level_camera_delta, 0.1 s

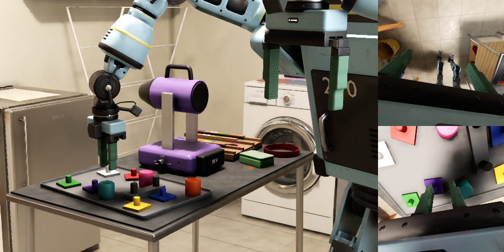R -210 405 1494, 2 100 5, 65 3 -76, 31. L 162 126 838, 0 100 0, -61 0 79, 110. Base. Camera 483, 0 20 98, 100 0 0

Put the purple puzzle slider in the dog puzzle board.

R469507504495507503500 L500498501500500500500 B500500500
